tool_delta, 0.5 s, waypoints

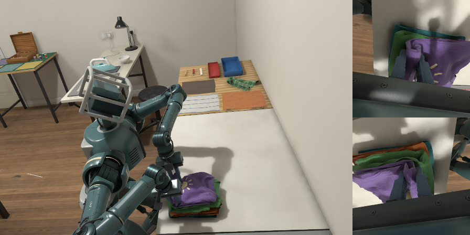R -127 857 782, 20 95 25, -98 18 8, 18. L -122 857 905, 16 98 -11, 99 -17 -4, 19. Base. Camera 950, -7 51 86, 99 14 0

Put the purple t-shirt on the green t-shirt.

R499507498492500501522 L500492498506500499521 B500500500
